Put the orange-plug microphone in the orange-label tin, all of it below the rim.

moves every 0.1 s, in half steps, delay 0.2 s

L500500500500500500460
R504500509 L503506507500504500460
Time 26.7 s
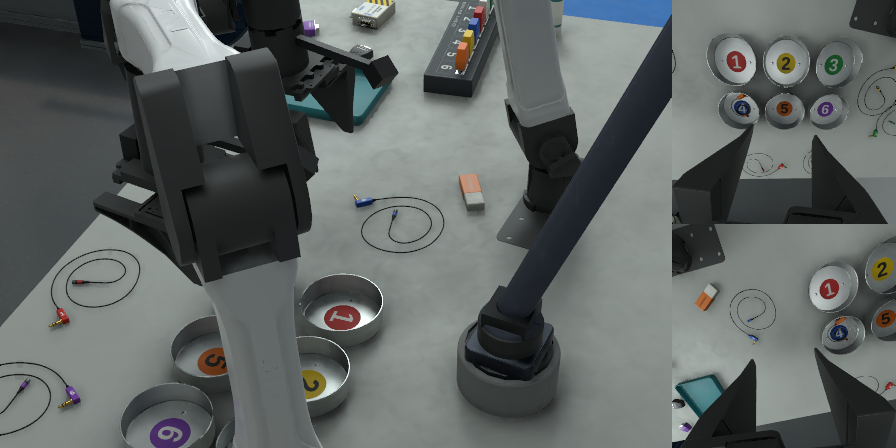C538 R489661482502600499453500412075 L465660439501600499452500412075

R512502521 L506514517500512500462
R527502545 L510528535502524499500
R542502571 L515538557502536499500
R549500587 L519544570504542498500
R554500594 L520546572504544500500
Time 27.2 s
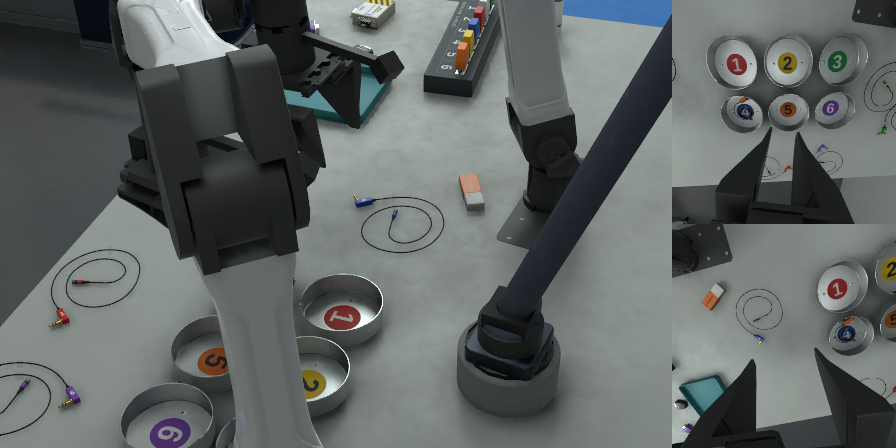C538 R493662489503600499452501412075 L467664444501600499441500419030

R556502593 L519548570504544498500
R553504590 L520548572504546498500
R544504577 L520554572504544498500
R532502556 L520560568504540498500
R519500531 L516560550502528499500
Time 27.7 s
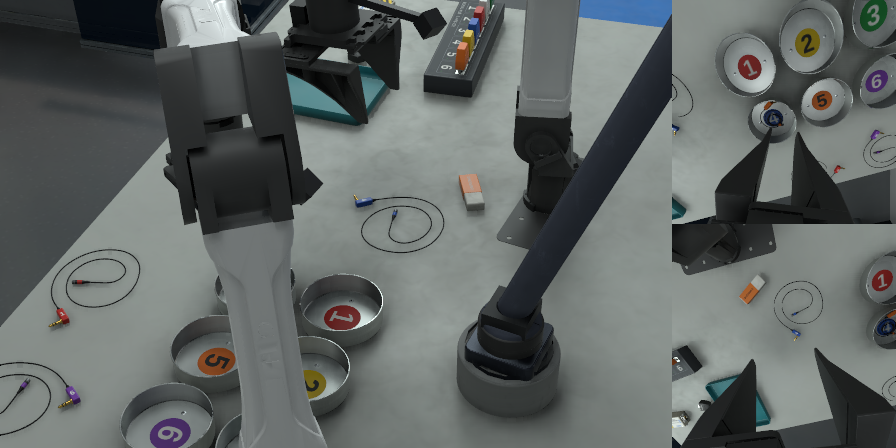C538 R505662510503600499452500412075 L471675460502600501418502443030

R507500515 L509552529502516499500
L506536513
R502500504 L504524505
hold
hold
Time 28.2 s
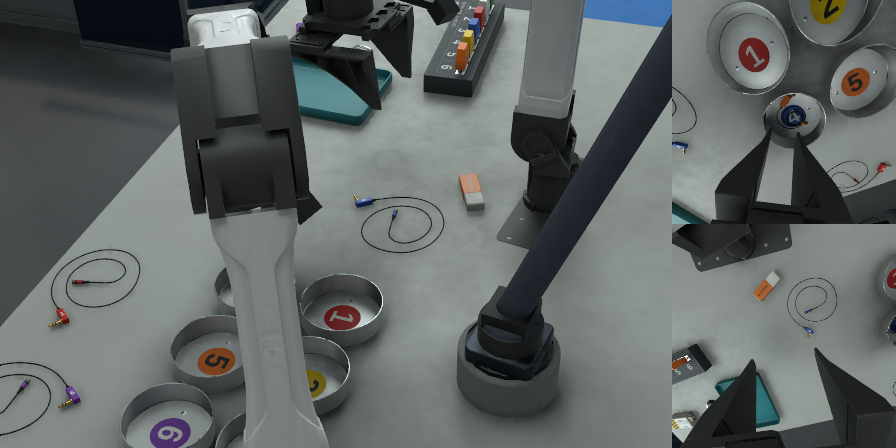C538 R507662514503600499453500412075 L472684466501600503412503453030

L505514497
L508524494
L511534491497504497500
L511542491
L508542494
L505538497
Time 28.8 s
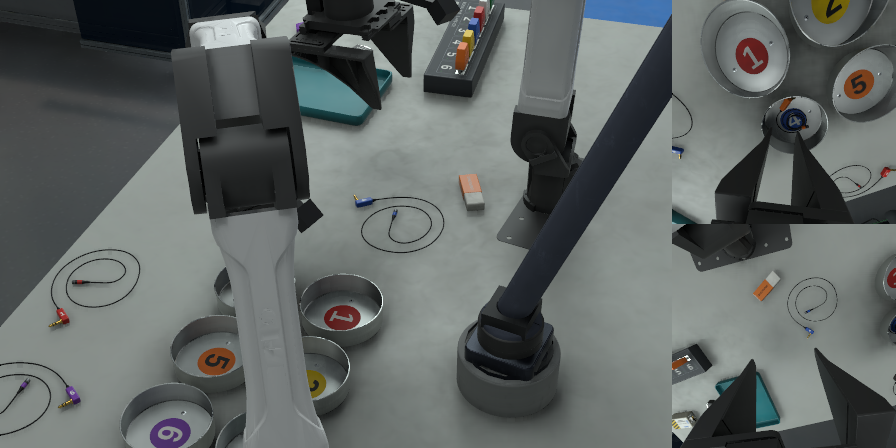C538 R507662514503600499452500412075 L473687465502600502411502454030

L505534497
L506532495
L505534491
L502536490
L503534492
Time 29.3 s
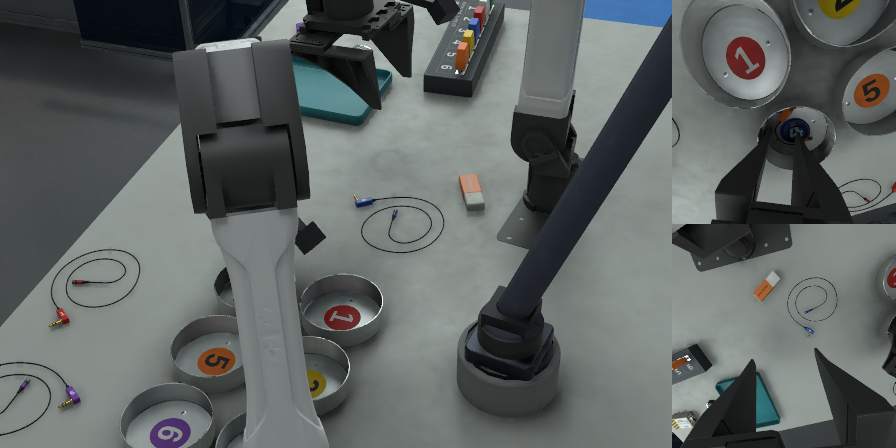C538 R507662514503600499452500412075 L473693465502600502411503454030

hold
L504526494
L504526494
hold
hold
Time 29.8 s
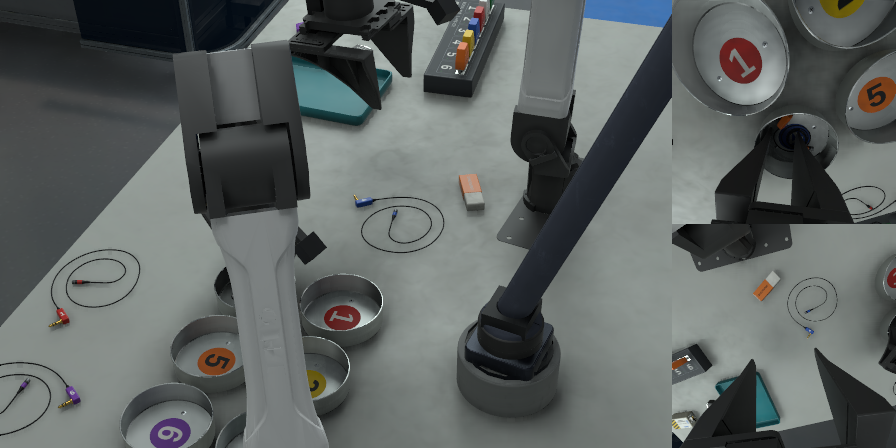C538 R507662514503600499452500412075 L473695465502600502411503454030

hold
hold
L504526494497502499470
hold
hold
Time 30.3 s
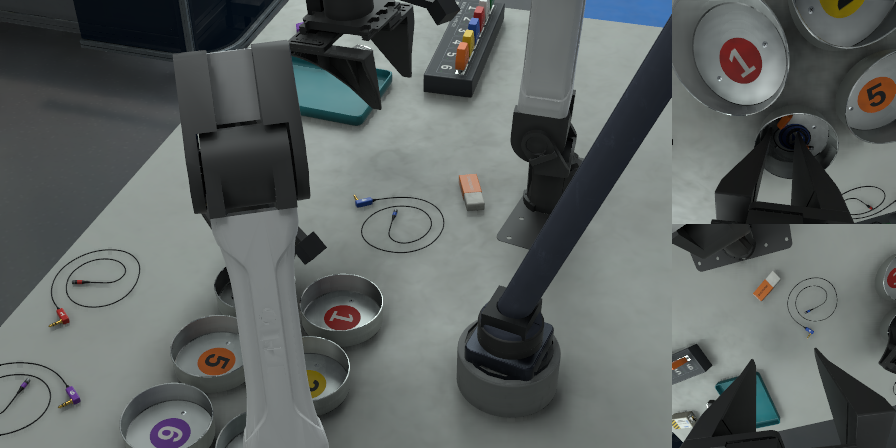C538 R507662514503600499452500412075 L473695464502600502411503454028

hold
hold
hold
L503512497
L504492498
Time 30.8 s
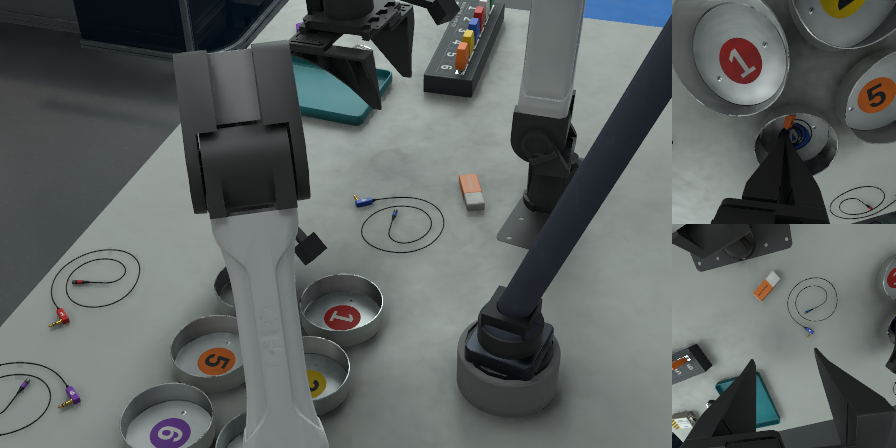C538 R507662514503600499452500412075 L473695464502600503411503454000

L503462501497502497500
L502430508
L502408514
L497404508
L487418482
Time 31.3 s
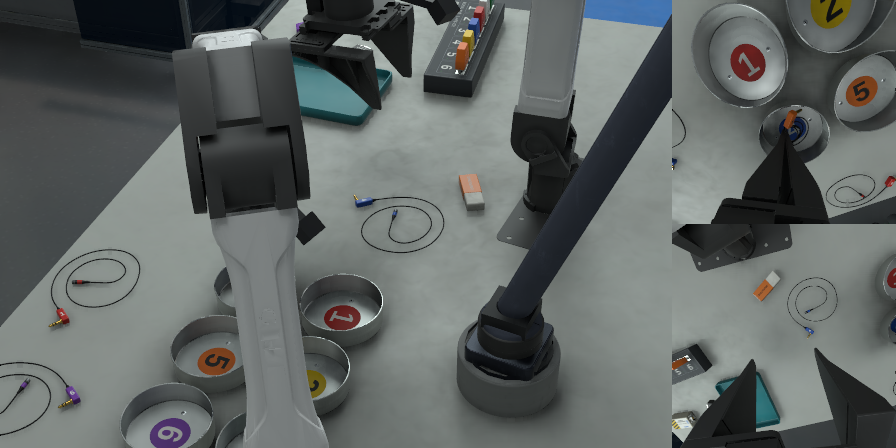C538 R507662514503600499452500412075 L473684465502600501411502454000

L476436452
L459458424504502498500
L449476409
L449490403
L454498409
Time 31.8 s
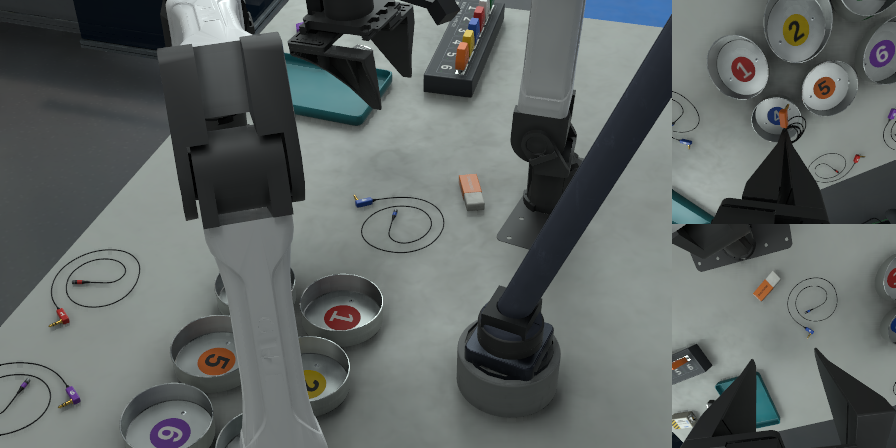C538 R507662514503600499452500412075 L466673454502600501411503454000

L467502429
L481502449
L490500474
L497498488
hold
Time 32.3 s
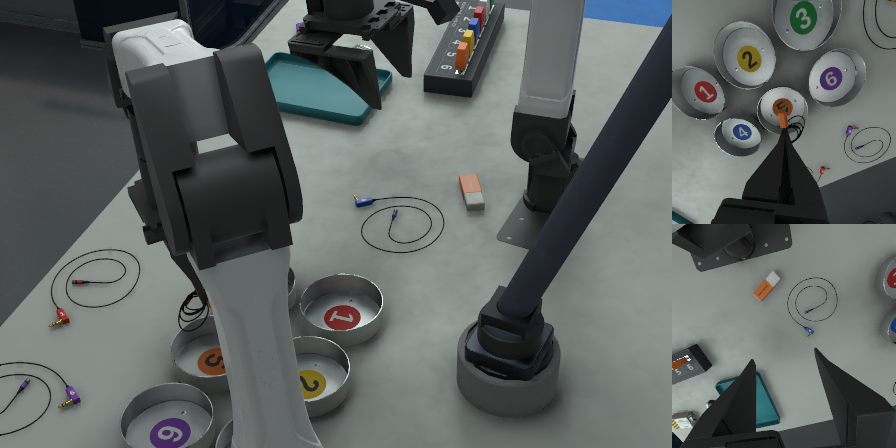C538 R507662514503600499452500412075 L459673439503600501411503455000

hold
hold
L500498500504500500500
hold
hold
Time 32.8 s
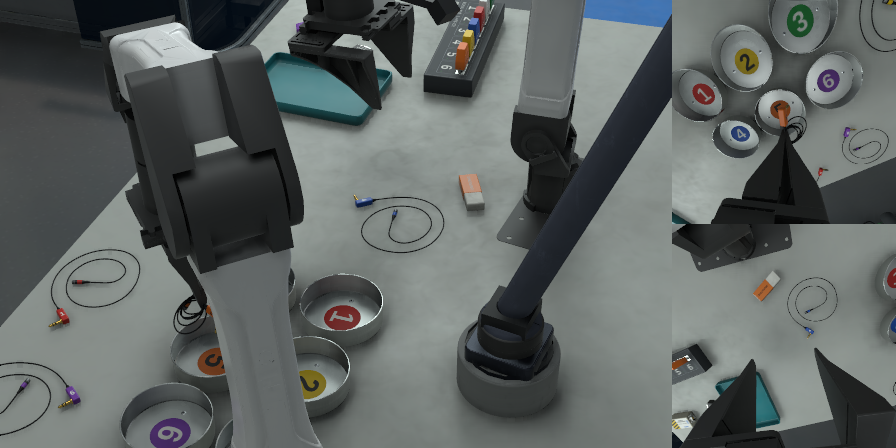C538 R507662514503600499452500412075 L459673438502600501411502455000

hold
hold
L498496501
hold
hold
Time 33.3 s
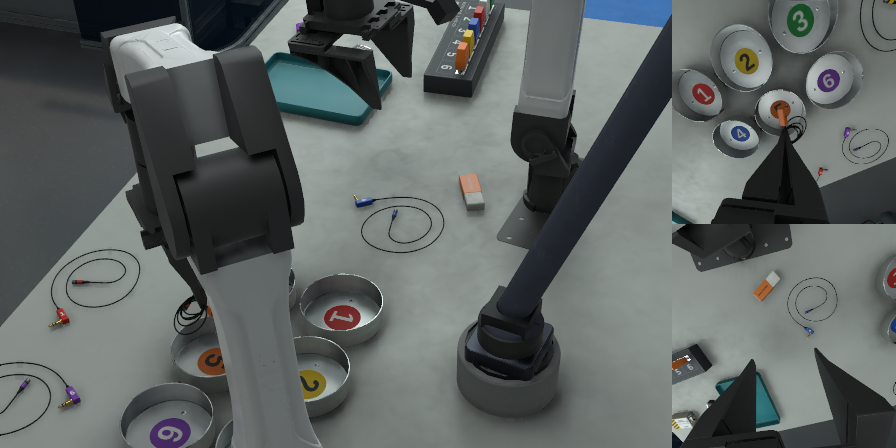C538 R507662514503600499452500412075 L458673438502600501411503455000

hold
hold
hold
hold
hold
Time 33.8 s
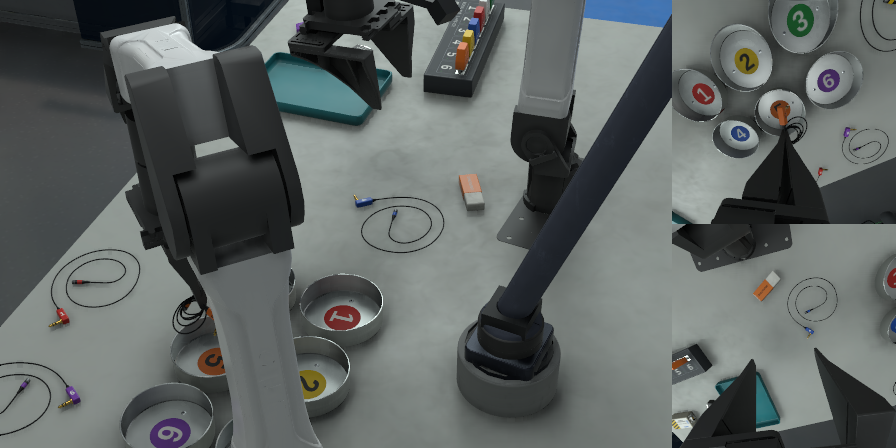C538 R507662514503600499452500412075 L458673438502600501411503454000

hold
hold
hold
hold
hold
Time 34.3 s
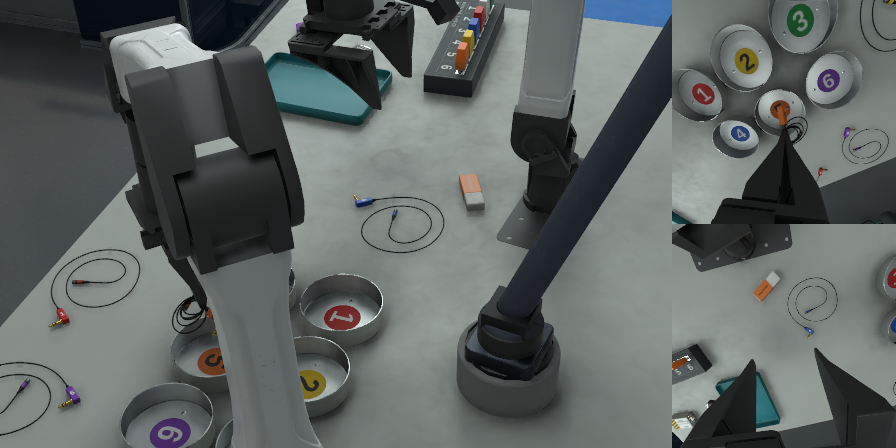C538 R507662514503600499452500412075 L458673438502600501411503454000

hold
hold
hold
hold
hold
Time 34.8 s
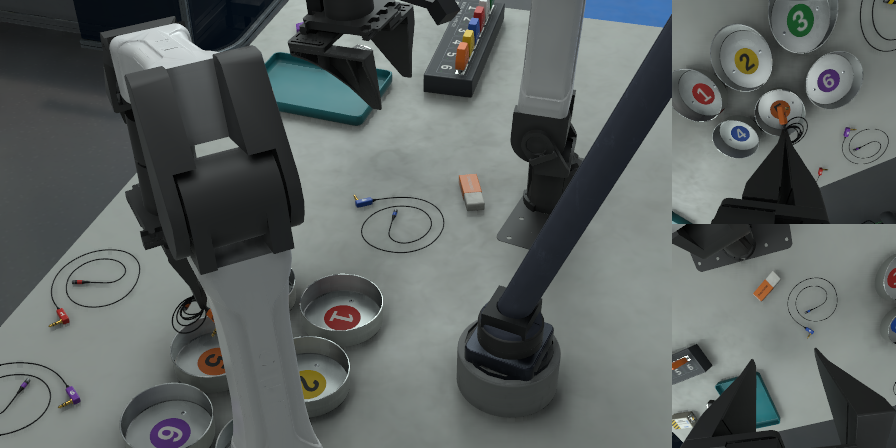C538 R507662514503600499452500412075 L458673438502600501411503454000

hold
hold
hold
hold
hold
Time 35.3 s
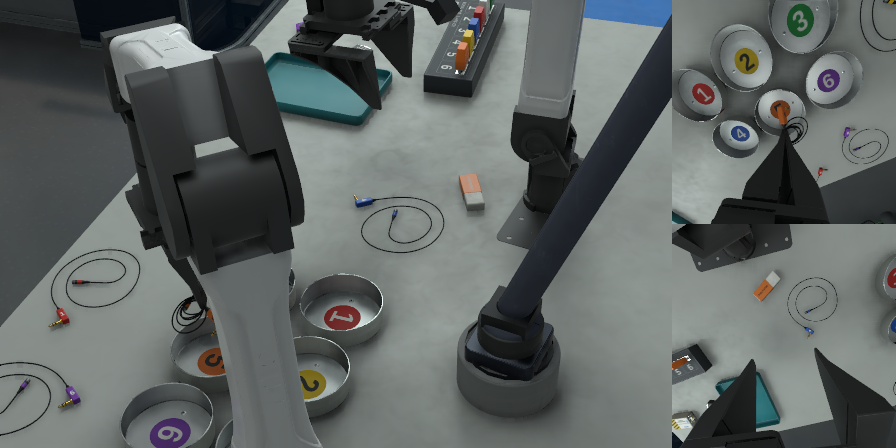C538 R507662514503600499452500412075 L458673438502600501411503454000

hold
hold
hold
hold
hold
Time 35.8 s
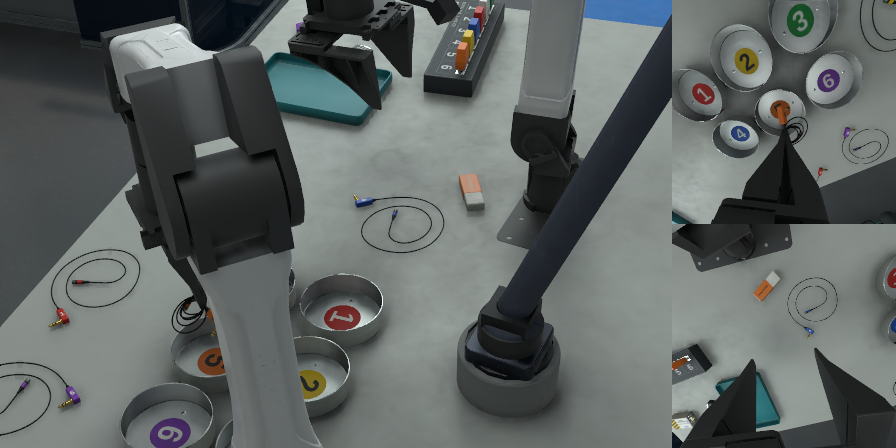C538 R507662514503600499452500412075 L458673438502600501411503454000

hold
hold
hold
hold
hold
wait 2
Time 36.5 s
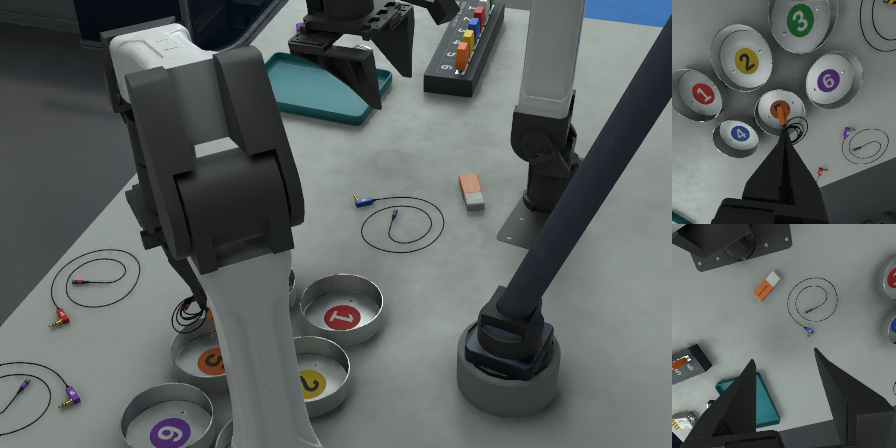C538 R507662514503600499452500412075 L458673438502600501411503454000

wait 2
L498510501
L498524501
L497548499502500499500
L497562499
L499564498
L503554501499500498500
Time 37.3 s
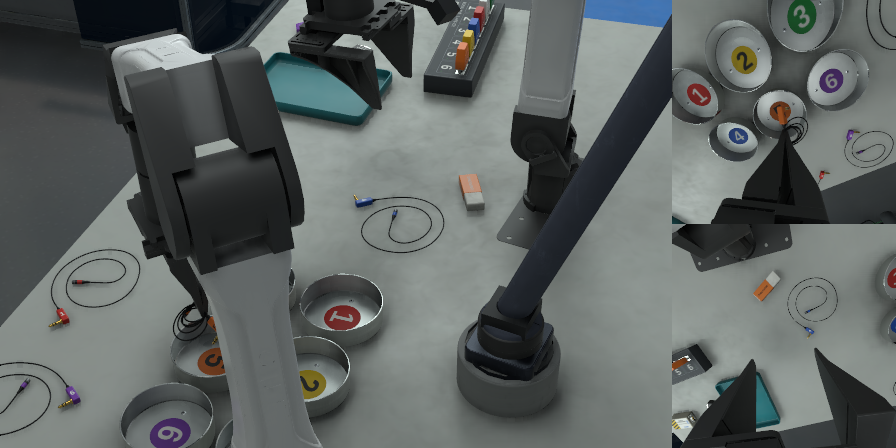C538 R507662514503600499452500412075 L458679438500600501410501457000

L506544504
L510536507
L515530509
L520528510
L520530510
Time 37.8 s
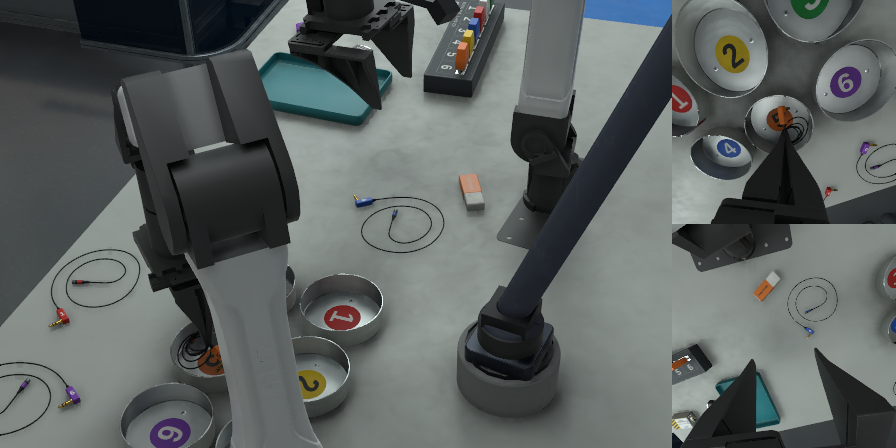C538 R507662514503600499452500412075 L459688440502600503411503454000

L519532509
L516532506
L513528505
L510522502
hold
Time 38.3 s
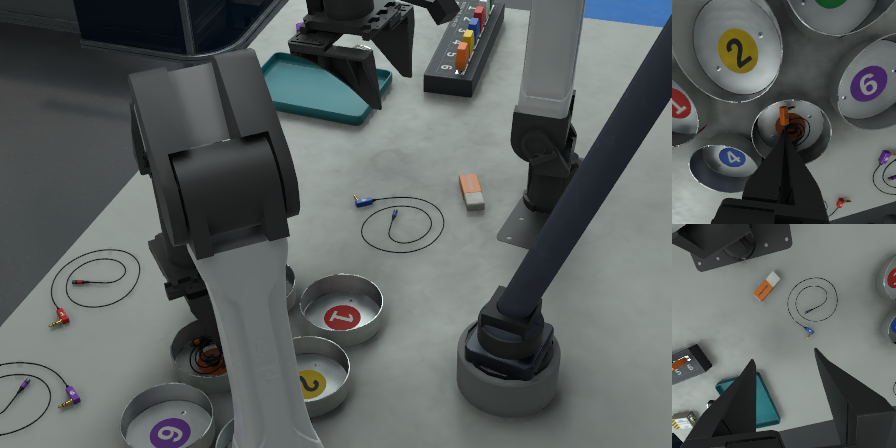C538 R507662514503600499452500412075 L462693442502600503411503455000

hold
hold
hold
hold
hold
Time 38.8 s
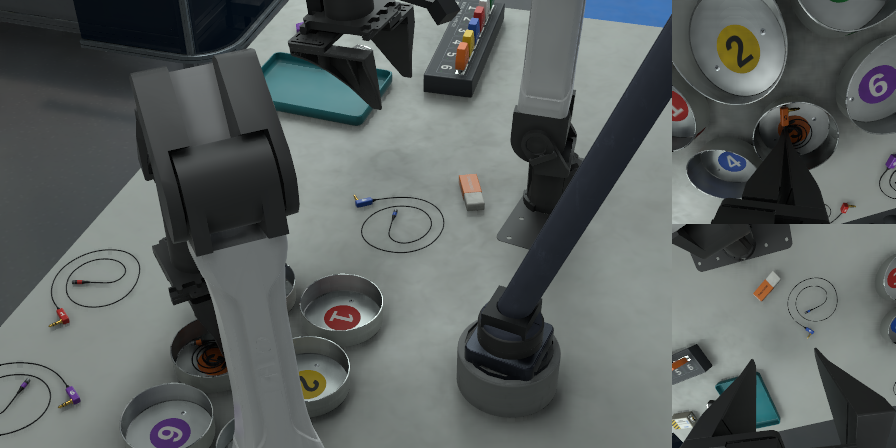C538 R507662514503600499452500412075 L462694443502600503411503455000

L506510499497498499513
hold
hold
hold
L504506500
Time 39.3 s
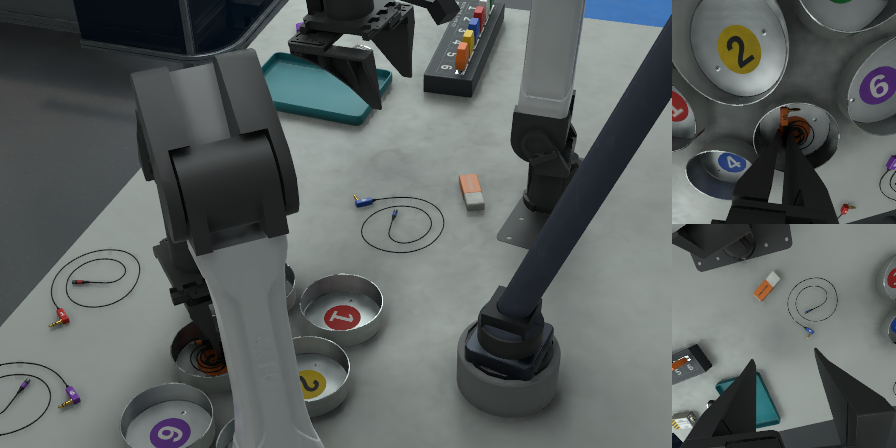C538 R507662514503600499452500412075 L462695443502600502411503454013

L504494500
L504480500
L505460502
L503440507
L496416515
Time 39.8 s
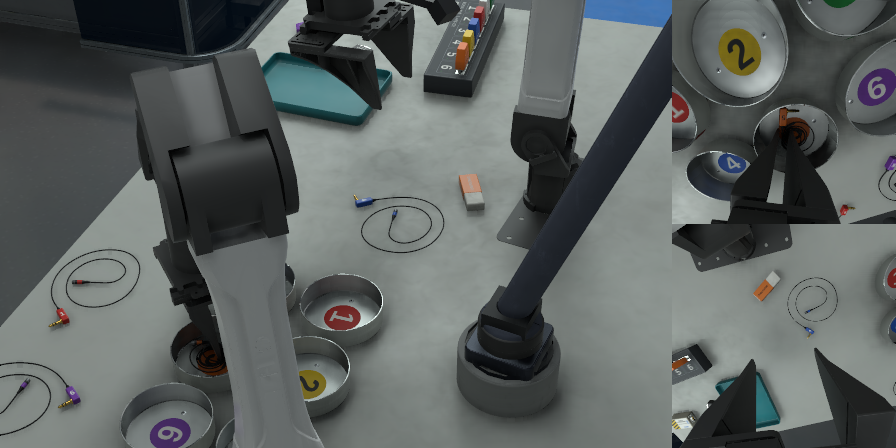C538 R507662514503600499452500412075 L462693442503600500411502454013

L487400524
L474400534
L466410540504502500500
L463436535
L471462524
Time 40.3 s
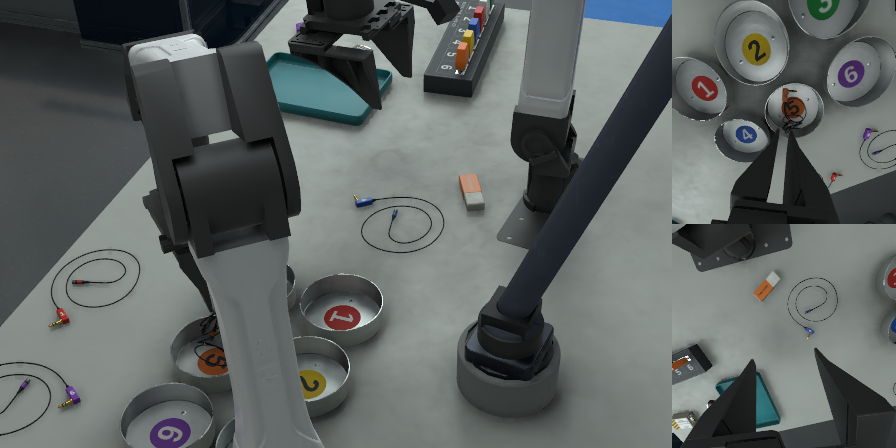C538 R507662514503600499452500412075 L460675446502600503411503454013

L484484512
L494494505
hold
hold
hold
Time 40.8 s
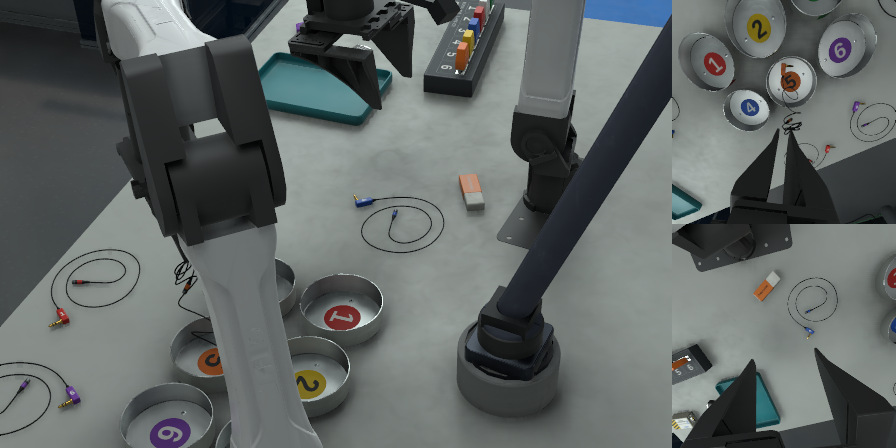C538 R507662514503600499452500412075 L455668450502600502411503454013

hold
hold
hold
hold
hold
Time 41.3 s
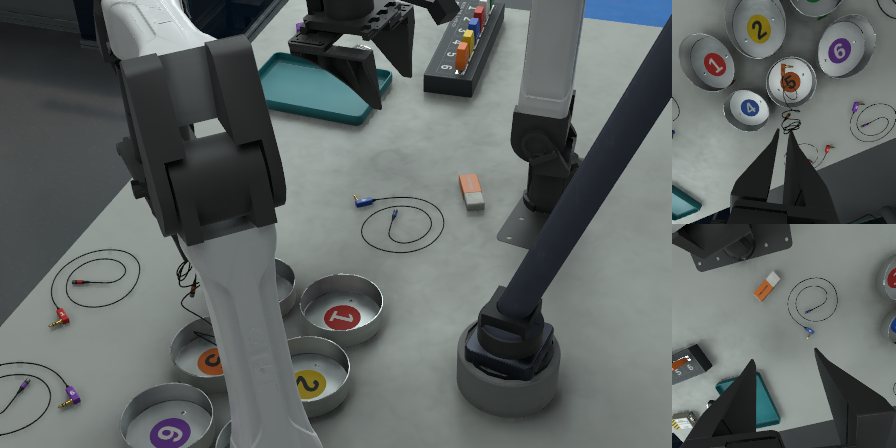C538 R507662514503600499452500412075 L455668451502600503411503454013

L499510489
L503522479
L506534466
L508536461500500500500
L506536466
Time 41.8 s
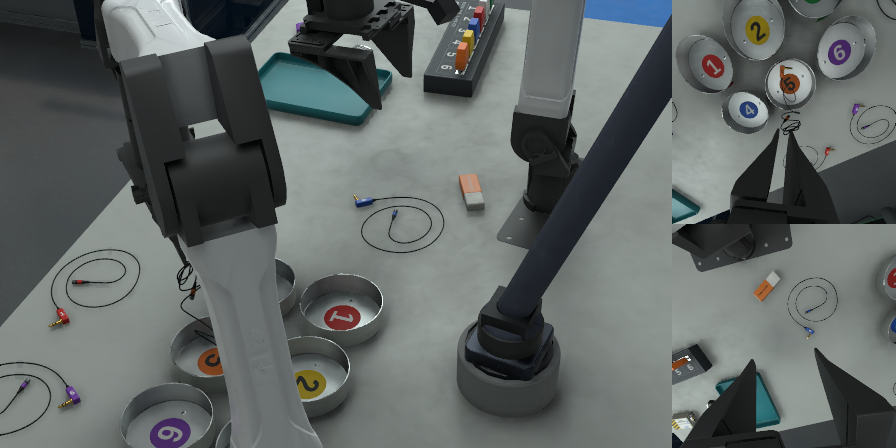C538 R507662514503600499452500412075 L456671448502600501411503454013

L504536476
L501536484
L499536489
L499536494
L498534496
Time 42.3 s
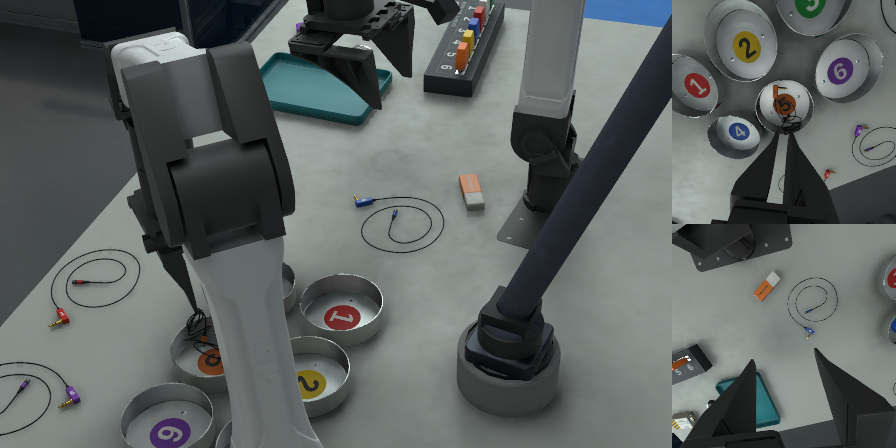C538 R507662514503600499452500412075 L457680443502600501411503454013

L497532497
L496530495
L496522495
L498514496
hold
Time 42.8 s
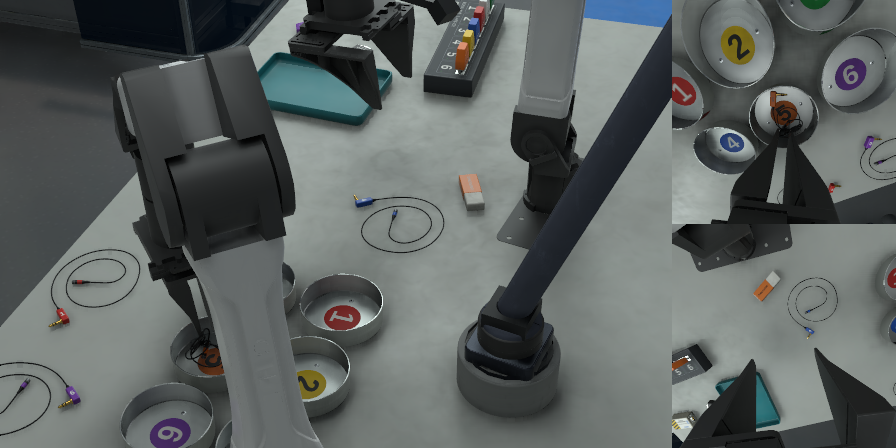C538 R507662514503600499452500412075 L457687442502600502411503454013

hold
L505514491
L511522486
L513526485
L515522489
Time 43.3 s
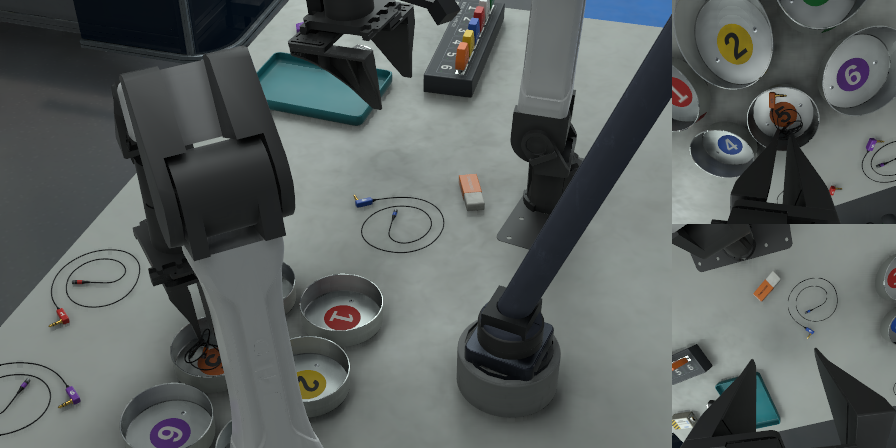C538 R507662514503600499452500412075 L458689441502600502411503454013

L513518494
L511516495
L506510499
hold
hold
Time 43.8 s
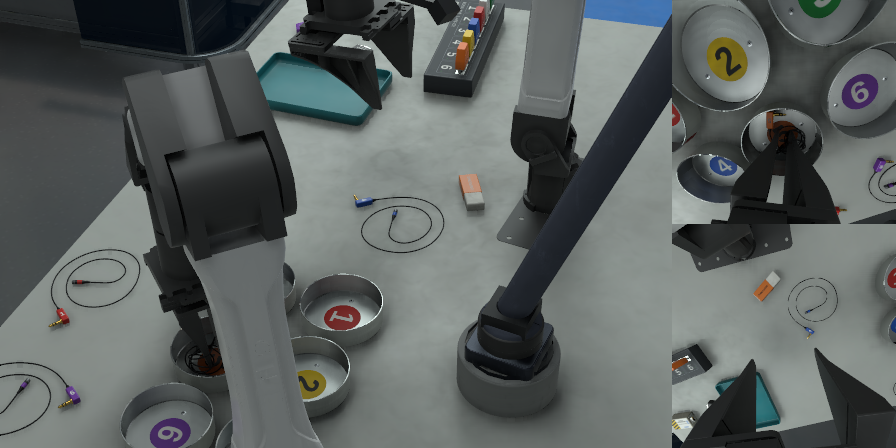C538 R507662514503600499452500412075 L460695439503600500411503454013

hold
hold
hold
hold
hold
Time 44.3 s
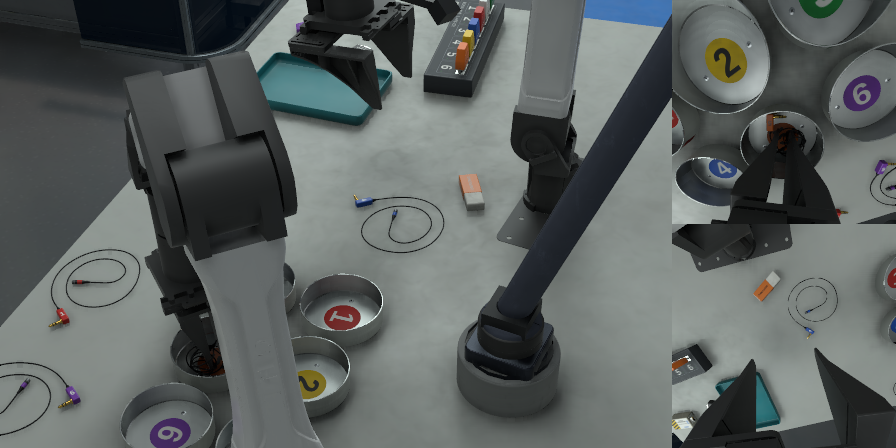C538 R507662514503600499452500412075 L460695439503600500411503454013

hold
hold
hold
hold
hold
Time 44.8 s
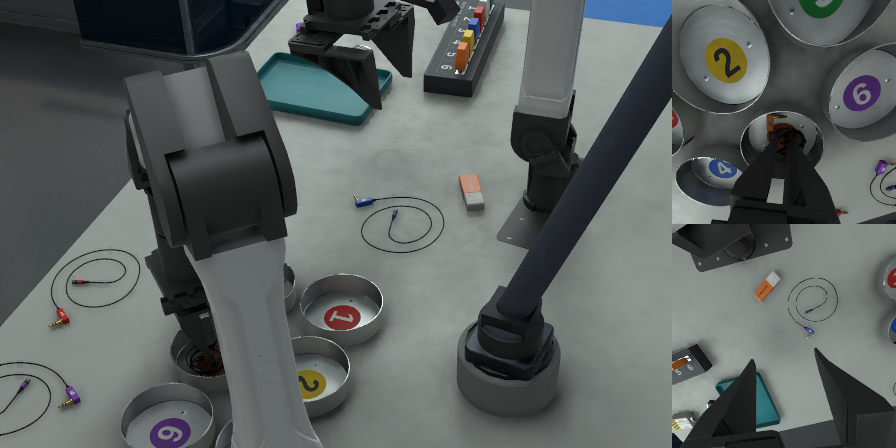C538 R507662514503600499452500412075 L460695439503600500411503454013

hold
hold
hold
hold
hold
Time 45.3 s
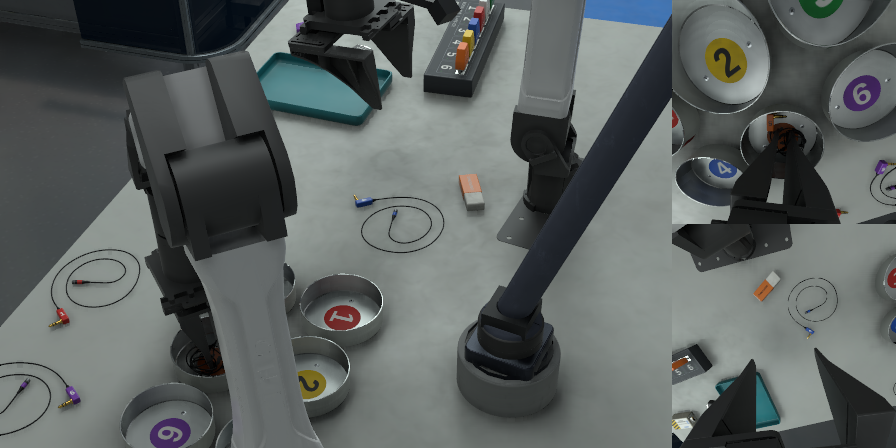C538 R507662514503600499452500412075 L460695439503600500411503454013

hold
hold
hold
hold
hold
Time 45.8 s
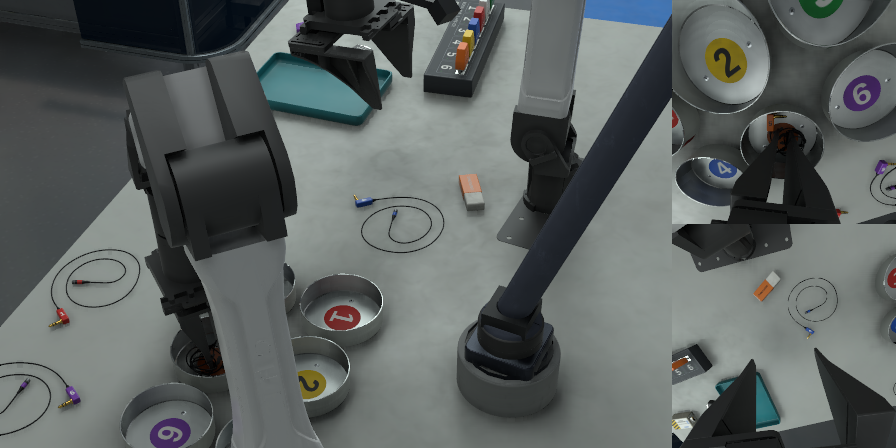C538 R507662514503600499452500412075 L460695439503600500411503454013

hold
hold
hold
hold
hold
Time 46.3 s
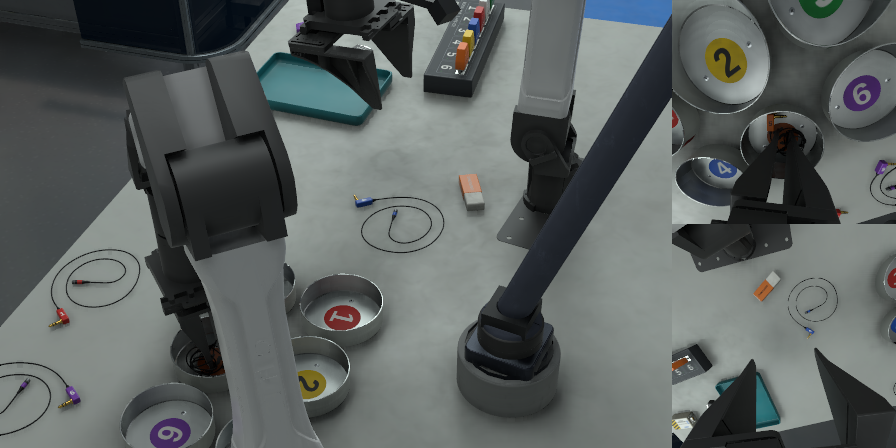C538 R507662514503600499452500412075 L460695439503600500411503454013

hold
hold
hold
hold
hold
